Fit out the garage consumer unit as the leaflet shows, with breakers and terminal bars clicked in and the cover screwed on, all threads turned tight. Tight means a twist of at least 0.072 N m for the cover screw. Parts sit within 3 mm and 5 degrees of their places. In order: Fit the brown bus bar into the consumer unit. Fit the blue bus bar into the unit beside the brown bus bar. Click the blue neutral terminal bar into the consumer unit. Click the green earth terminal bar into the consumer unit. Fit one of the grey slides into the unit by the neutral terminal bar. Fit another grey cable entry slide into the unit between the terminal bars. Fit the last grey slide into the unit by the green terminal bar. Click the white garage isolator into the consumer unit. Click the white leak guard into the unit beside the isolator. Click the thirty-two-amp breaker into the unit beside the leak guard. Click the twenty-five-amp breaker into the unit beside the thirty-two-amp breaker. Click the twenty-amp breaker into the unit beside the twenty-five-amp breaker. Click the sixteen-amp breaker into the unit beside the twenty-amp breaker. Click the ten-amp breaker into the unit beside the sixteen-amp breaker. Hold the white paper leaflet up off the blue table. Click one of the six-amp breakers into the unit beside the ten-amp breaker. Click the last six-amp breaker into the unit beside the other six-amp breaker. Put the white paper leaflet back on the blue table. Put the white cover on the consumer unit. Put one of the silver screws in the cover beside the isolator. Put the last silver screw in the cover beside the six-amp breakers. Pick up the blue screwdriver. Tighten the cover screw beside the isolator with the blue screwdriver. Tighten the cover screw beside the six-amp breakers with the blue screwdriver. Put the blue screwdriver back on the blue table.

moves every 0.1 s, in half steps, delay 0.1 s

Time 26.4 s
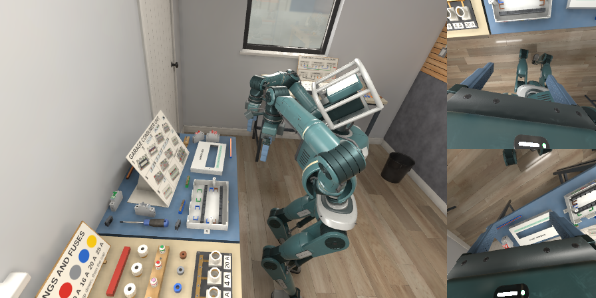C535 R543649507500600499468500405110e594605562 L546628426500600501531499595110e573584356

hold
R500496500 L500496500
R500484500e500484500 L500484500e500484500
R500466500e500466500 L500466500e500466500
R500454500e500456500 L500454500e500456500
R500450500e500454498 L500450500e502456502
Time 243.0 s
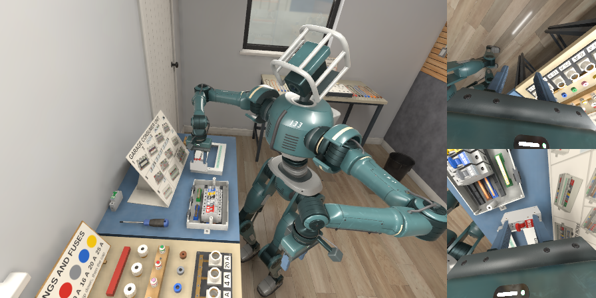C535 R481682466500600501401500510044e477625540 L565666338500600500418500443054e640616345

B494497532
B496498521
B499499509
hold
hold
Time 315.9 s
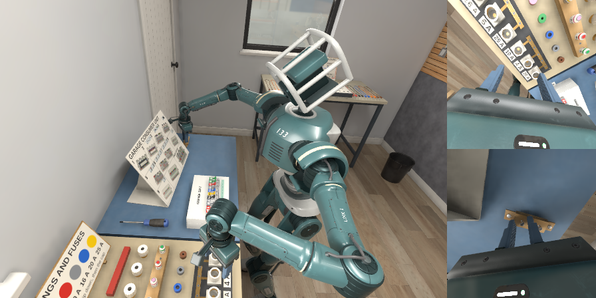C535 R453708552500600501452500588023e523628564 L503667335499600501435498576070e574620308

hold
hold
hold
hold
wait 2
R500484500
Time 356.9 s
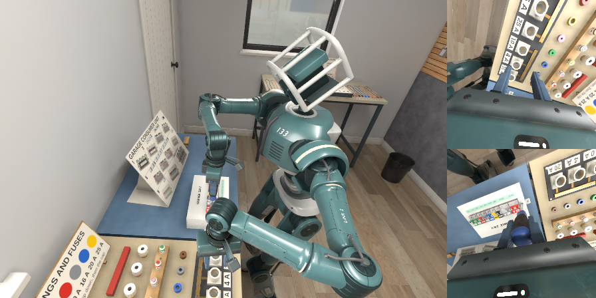C535 R499659400500600500457500410029e490608474 L503666334498600500401498483042e573622309

R499506494500616500500
R497506494500614500500
R497506496500614500500
R497506496500614500500
R496506499500614500500
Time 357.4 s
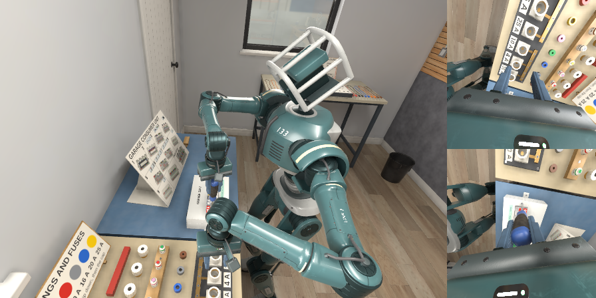C535 R499659399500600500401500485029e491605473 L503666334498600500401498483042e573622309

R496506499500614500500
R496506499500616498500
R496506501500616500500
R496506501500614500500
R496506503500614500500
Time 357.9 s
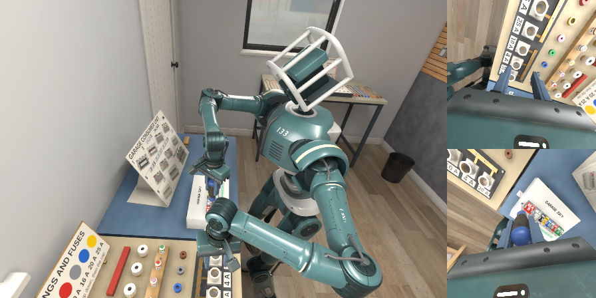C535 R498659399500600500439500579029e491602474 L503666335498600500401498483042e573622309

R498506502500616500500
R499506504500616500500
R499506504500616500500
R501506504500606500500
R500498502500566500500
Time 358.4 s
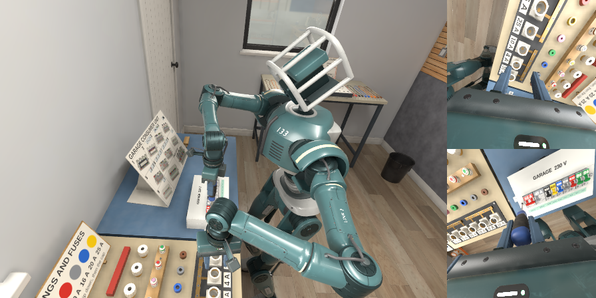C535 R497659400500600500548500588029e492598475 L503666335498600500401498483042e573622309

R500488500500516500500
R500488498500458500500
R501494496500412500500 L500500500
R501500496500392498500
R501500496500388500500
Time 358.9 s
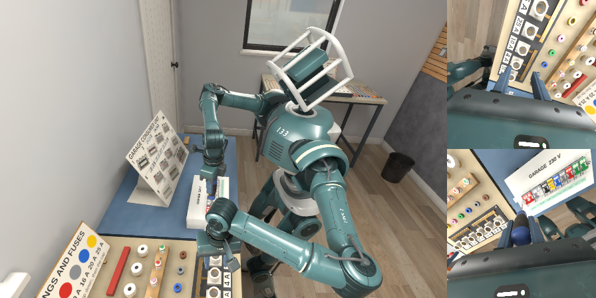C535 R497658399500600500514500599029e492599474 L503666334498600500401498483042e573622309

R503500495498386500500
R506498497498386500500
R504500497500388500500
R504500497500388500500
R504500499500388500500
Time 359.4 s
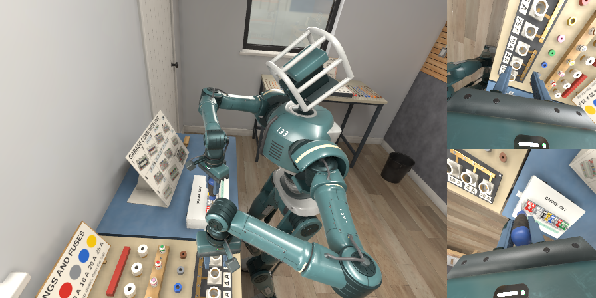C535 R498658398500600500420500560029e491603473 L503666334498600500401498483042e573622309

R504500501500386500500
R505500503500386500500
R503500504500390500500
R503500504500390500500
R505500503500386500500
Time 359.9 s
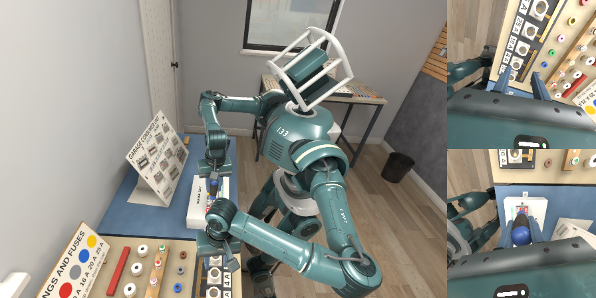C535 R499658399500600500409500459029e490606474 L503666334498600500401498483042e573622309

R503498504500388500500
R499498504500388500500
R499500504500388500500
R499500504500386500500
R499500504500388500500
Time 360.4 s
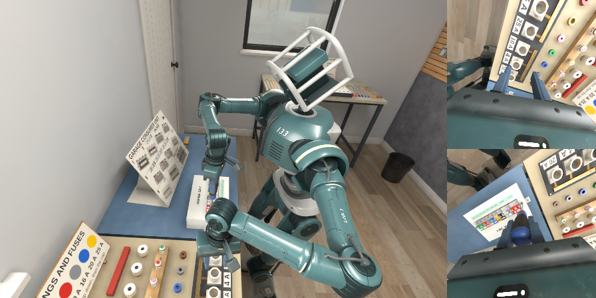C535 R499658400500600500493500400029e490609475 L503666334498600500401498483042e573622309

R497500505500388500500
R497502505500390500500
R496506503500396500500
R498510500500434500500
R498512500
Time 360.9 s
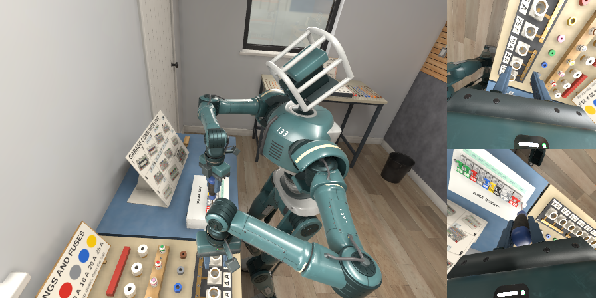C535 R498659401501600500580499440029e489611476 L503666334498600500401498483042e573622309

R500510500500496500500
hold
hold
R502506498502548500500
R504506497502596500500
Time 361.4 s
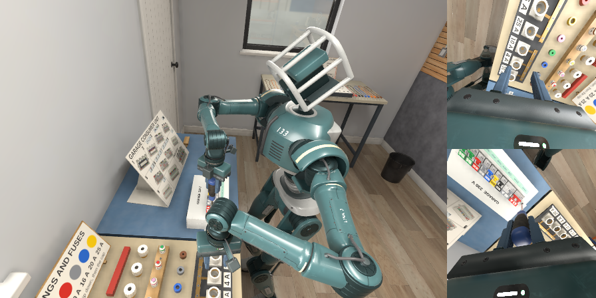C535 R498659401501600500580499440029e489611475 L503666334498600500401498483042e573622309

R504506497500612500500
R504506497500614500500
R503506495500616500500
R501506496500616500500
R501506496500616500500
